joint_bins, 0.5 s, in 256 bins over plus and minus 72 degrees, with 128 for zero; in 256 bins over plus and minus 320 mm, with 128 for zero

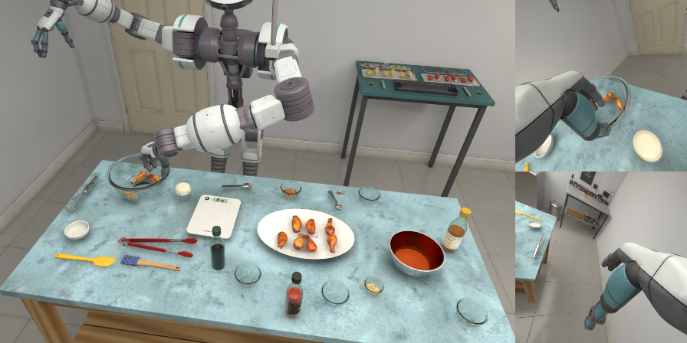R joints 111 131 -67 116 94 -86 5, 192 -740 449, 1 0 -100, 94 -34 1, 119, tips 21 -14 152, 30 130 154, 6 130 155. L joints 103 21 -110 94 136 -48 -64, 532 -152 150, -12 -7 -99, 42 90 -12, 42, tips 22 -27 153, 29 -89 154, 6 -89 155. Torso joints 561. Base. Camera 1605 469 1060, -78 -16 -61, -22 97 3

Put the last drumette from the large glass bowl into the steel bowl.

128 128 128 128 128 128 128 255 128 128 128 128 128 128 128 128 128 121 102 137 107 127 116 130 90 128 128 128 128 128 128 128 128 128 128 128 128 128
